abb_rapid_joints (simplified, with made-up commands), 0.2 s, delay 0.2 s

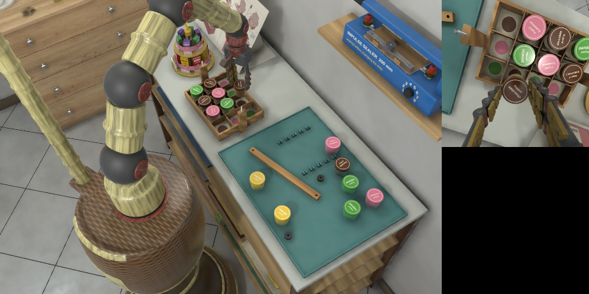R joints -6 26 31 81 0 40 5, 647 67 958, 0 0 -100, -1 100 0, 52. Torso joints 310. Base. Camera -272 -652 2199, 42 40 -82, 60 -80 -8
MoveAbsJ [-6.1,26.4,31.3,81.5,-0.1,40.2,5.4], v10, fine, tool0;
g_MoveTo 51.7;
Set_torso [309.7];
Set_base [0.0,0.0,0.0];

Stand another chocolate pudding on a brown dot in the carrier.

MoveAbsJ [-6.0,27.0,31.6,81.3,-0.1,39.5,5.3], v20, fine, tool0;
g_MoveTo 48.1;
Set_base [0.0,-0.1,0.0];
